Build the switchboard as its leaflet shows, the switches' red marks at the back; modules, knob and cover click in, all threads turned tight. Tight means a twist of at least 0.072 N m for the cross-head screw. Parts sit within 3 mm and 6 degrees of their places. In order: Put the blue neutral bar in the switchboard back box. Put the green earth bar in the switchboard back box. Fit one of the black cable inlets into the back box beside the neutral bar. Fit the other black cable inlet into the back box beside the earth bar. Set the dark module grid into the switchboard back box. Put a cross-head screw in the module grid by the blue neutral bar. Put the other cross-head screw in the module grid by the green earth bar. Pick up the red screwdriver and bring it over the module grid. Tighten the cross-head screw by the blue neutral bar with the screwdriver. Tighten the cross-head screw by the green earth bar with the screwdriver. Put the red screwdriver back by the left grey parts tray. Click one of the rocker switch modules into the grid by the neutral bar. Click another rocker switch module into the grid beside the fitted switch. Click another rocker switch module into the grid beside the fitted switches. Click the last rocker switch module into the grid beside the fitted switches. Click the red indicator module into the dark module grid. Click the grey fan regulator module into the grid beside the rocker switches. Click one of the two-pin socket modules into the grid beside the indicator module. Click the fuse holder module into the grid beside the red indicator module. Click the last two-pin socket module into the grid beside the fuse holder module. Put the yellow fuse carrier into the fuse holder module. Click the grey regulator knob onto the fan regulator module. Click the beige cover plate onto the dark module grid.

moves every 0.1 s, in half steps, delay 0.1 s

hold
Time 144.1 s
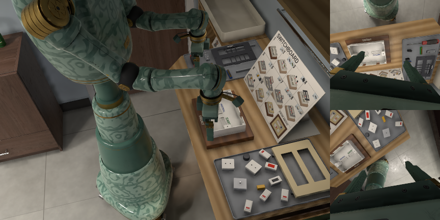C548 R515731433500600500483500401110e449691460 L509748533499600500517501599110e446702564

Le503500507
Le510500518
hold
hold
R498498501
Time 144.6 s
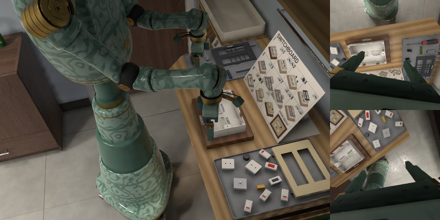C548 R515731433500600500483500401110e449691460 L510748533499600500517500599110e447702566

hold
hold
hold
B501499502
B504494512
B510486527
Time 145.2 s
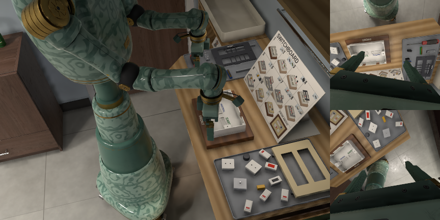C548 R516731434500600500485500401110e451691459 L510748534499600499515501599110e447702566

B516478543
L502500495 B521472556
B524468565
B525466568
B525467567
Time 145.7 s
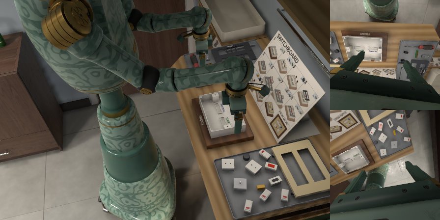C548 R540731441500600500505500400110e471691453 L514748537499600499495501600110e445702556

B523470561
B519475550
B513481535
B506490518
hold
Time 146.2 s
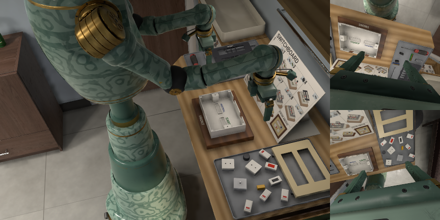C548 R558731450499600500521500402110e487691451 L516748541499600499479500598110e445702549

hold
hold
hold
hold
hold
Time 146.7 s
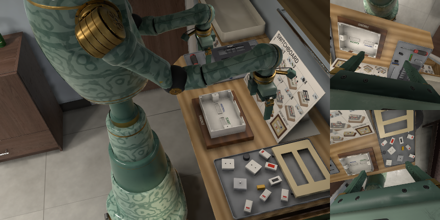C548 R558731450500600500521500402110e487691451 L516748541499600499479500598110e445702549

hold
hold
hold
L498506510500500500460
L493514525500500500460
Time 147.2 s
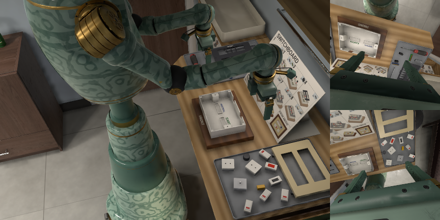C548 R558731450500600500521500402110e487691451 L516748542499600499479500598110e445702550

L487526547500500500460
L484538564
L480546576
L481548582
L480550585501500497460
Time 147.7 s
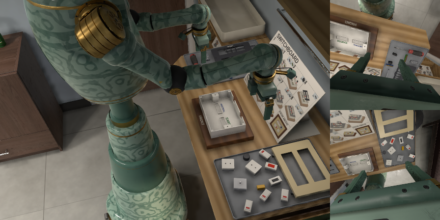C548 R558731450500600500521500402110e487691451 L512759559499600499479500598070e440702562

L479550583501500497460
L478546581
L483540571
L488530553
L493518534
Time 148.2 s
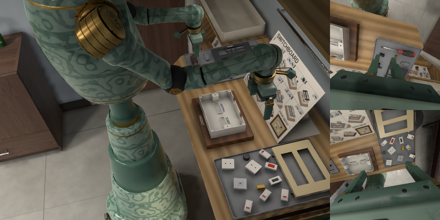C548 R558731450500600500521500402110e487691451 L507770579500600500479500598030e437701573

L496508515
L497502503
hold
hold
hold
R500500496497500499500
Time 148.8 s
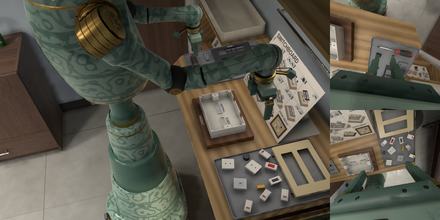C548 R558731450500600500521500402110e487691451 L506772581500600500479500598030e437700574

R500504485492498497500
R499506472485494496500
R500508459477490492500
R502510445471488488500e479518481
R505508435463484485500e473522472
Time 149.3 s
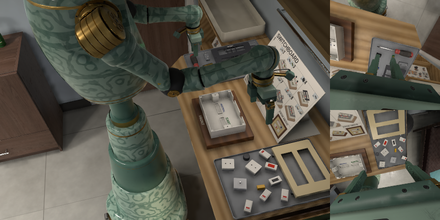C548 R558733442506599484527483405110e484694449 L506772581500600500479500598030e437700574

R506502428455478482500e468524470
R510494426450474480500e461526469
R512484432445468478500
R519472442440460478500
R524460459438452477500
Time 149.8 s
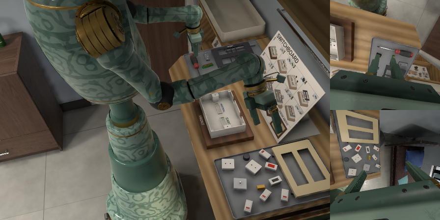C548 R561730424532578446542437434110e474700440 L506772581500600500479500598030e437700574

R527450482437444475500
R529442512434436474500e444518450
R531436547432428475500e449512452
R534428583427420477500e462506451
R539422616421416478500e482500449
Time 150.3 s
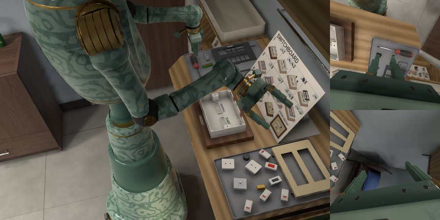C548 R570714431580530448542410513110e461704427 L506771581500600500479500598030e437700574

R543418640411414475500e508494453
R540420659399414474500e530488454
R526432672389416469500e546482454
R503454675383418466500e553478456
R478488666381420462500e553474456
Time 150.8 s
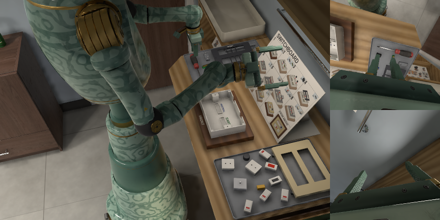C548 R577696473598489517480465591110e469701417 L507772581500600500479500598030e437700574

R455526648382422459500e552470454
R439562620381424457500e550466454
R428592585383426457500e548462455
R425616548388426457500e546460456
R425630508393426459500e542460460
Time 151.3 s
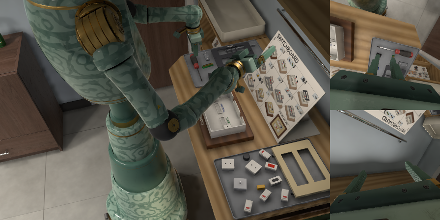C548 R561714502560513579435566539110e481692406 L506772581500600500479500598030e437700574

R433642466395428464500e538462462
R441638429401428468500e534460463
R450630400408432474500
R460616376414436478500
R470598360421440484500
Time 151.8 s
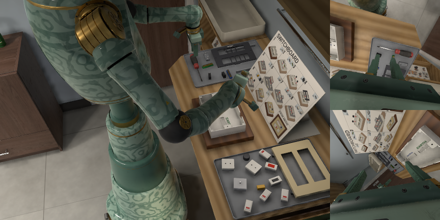C548 R545750482522571567465570437110e488683396 L506772581500600500479500598030e436700574

R477578351426444490500
R484560352432450494500
R491542358440456497500
R494528370448462501500
R497516386455468502500
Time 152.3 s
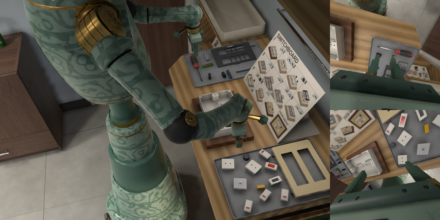C548 R540765445505597522505522403110e492675390 L506772581500600500479500598030e437700574

R498508405464474502500
R501502426473480503500
R502498449482488503500
R501498471490494502500
R500498489496498500500
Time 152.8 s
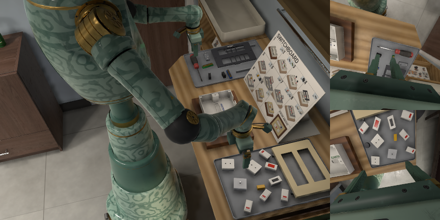C548 R539767427500600501520501402110e492672388 L506772581500600500479500598030e437700574

hold
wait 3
R500498500 L500498500
Re502506495 Le498512505
Re502510490 Le495520504
Re502514488 Le494528502
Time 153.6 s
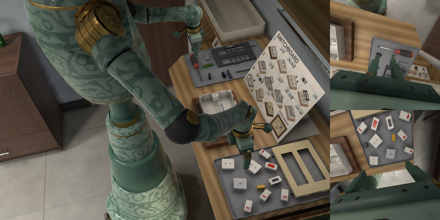C548 R539767427500600500520500402110e492673386 L507771580500600500479500598030e436702575

Re502514488 Le496528502
R500498500e503516486 Le496534502
Re502518484 L498498501e496538502
Re502520484 Le498542501
Re502522484 Le500542500
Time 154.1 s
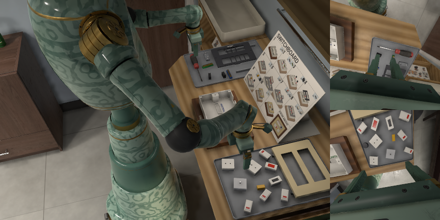C548 R539766427501600500520500402110e493678382 L506771581501600500479500598030e435712575

Re503522486 Le501542497
Re503522486 Le503542497
Re503522486 Le504542498
Re503522488 Le506542498
Re502522488 Le507542495
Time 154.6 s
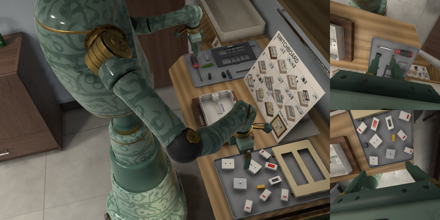C548 R539766427501600500521500402110e493683378 L506771581501600500479500598030e435723575

R500500500e502522488 Le508542494
Re502520490 L499502498e509538496
Re503518492 Le509532496
R500500500e502514495 Le507524497
Re501510497 Le507518497
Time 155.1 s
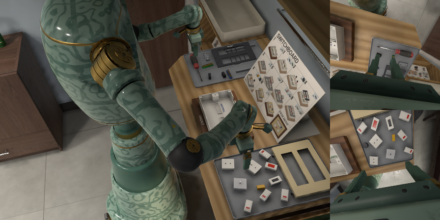C548 R539766427501600500521500402110e493688376 L506771580500600500479500598030e437733573

hold
hold
hold
R498502501
hold
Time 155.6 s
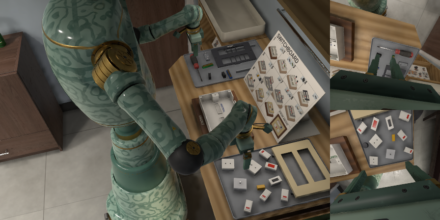C548 R539766427500600500521500402110e493689375 L507771581500600500479500598030e437734573

hold
hold
Le497496529
Le493480569
Le492464588
Le498454590
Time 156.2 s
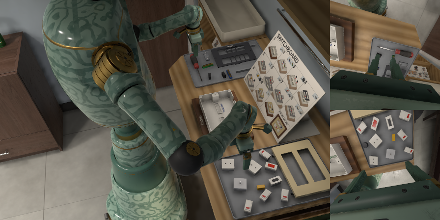C548 R539767427500600500521500402110e493689375 L507771580500600500479500598030e436730585

L498500501e502448586
Le508444579
L498500501e511440571
Le516440563
Le519438555
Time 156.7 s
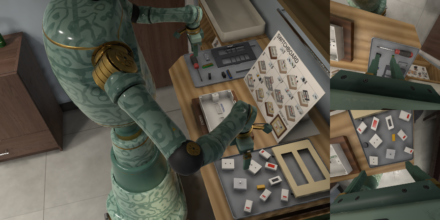C548 R539767427500600500521500402110e493689375 L507772580500600501479499598030e439715604

Le521440548
Le522440541
Le524442535
L498498501e525444528
Le526448524
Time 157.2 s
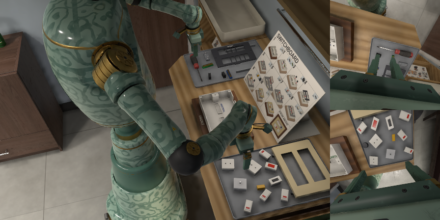C548 R539767427500600500521500402110e493689375 L507772580500600500479500598030e445700614

Le528448519
L498500501e528450514
Le521462508
L499498503
hold
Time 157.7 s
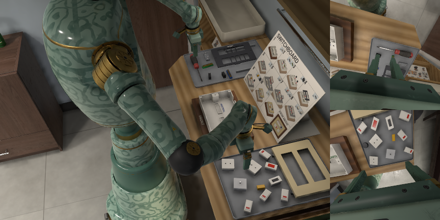C548 R539767427500600500521500402110e493689375 L506772580500600500479500598030e450689618

hold
hold
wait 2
R499498498e502504499 Le501504502
Re501508497 Le502506504
R500498500e503510497 Le500508504
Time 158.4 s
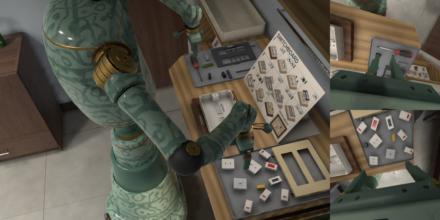C548 R539767427500600500521500402110e493690375 L506772581500600500479500598030e450690618

Re503510497 Le500510504
Re502512495 L500498500e501512506
Re502514495 Le501514506
Re502516495 Le499516507
Re502516495 Le499516507
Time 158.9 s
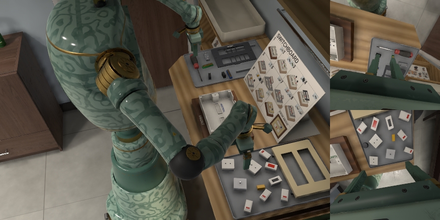C548 R539766427501600500521500402110e494693373 L506771581500600500479500598030e450693620

Re503518492 L500498500e499518509
Re503520492 Le499520509
Re503522492 Le499522509
R500496500e504522494 Le501522508
Re504524494 Le501522508
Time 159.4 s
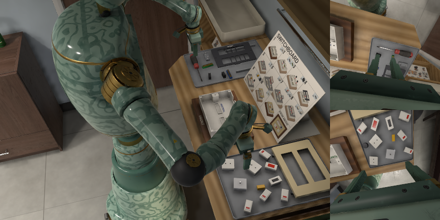C548 R539766427501600500521500402110e494698371 L507771581501600500479500598030e450699622

Re504524494 Le501522508
R499500498e504524494 Le501524508
Re505524496 Le501524508
Re505524496 Le503522507
Re507524495 Le503522507
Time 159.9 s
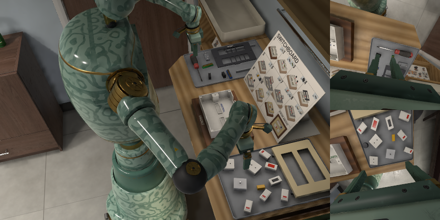C548 R539766427501600500521500402110e495705369 L507771581501600500479500598030e450705625

Re507526497 L497500499e503526507
Re507528497 Le503526507
Re507528497 Le505526507
Re507528497 Le505526507
Re507528497 Le505526507
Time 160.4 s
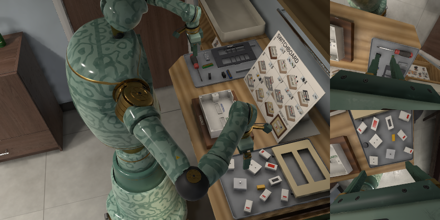C548 R539766427501600500521500402110e496712368 L506771581501600500479500598030e450712627

Re508528499 Le507526506
Re510528498 Le507526506
Re511530500 Le507528506
R499502498e511528500 Le509528505
Re509524501 Le509522505
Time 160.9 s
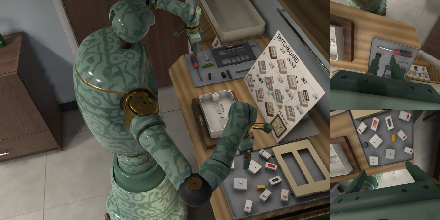C548 R539766427501600500521500402110e498719367 L506771581501600500480500598030e452719629

Re509520501 L500502500e506518504
Le505516502
R498502501499500503500e507516501 Le505514502
Re507514501
hold
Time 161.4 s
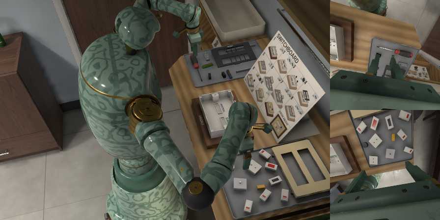C548 R539767427500600500521500402110e500724367 L507771581500600500480500598030e453723629

Re502508499 Le503508501
L497502499
hold
hold
hold
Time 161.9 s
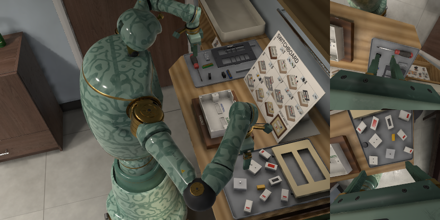C548 R539766427500600500521500402110e500725367 L506771581500600500480500598030e453724630

L509506501500510500491
L522514501501524502500
L542526502501542502500
L557538501500560500500
L568544501500572500500
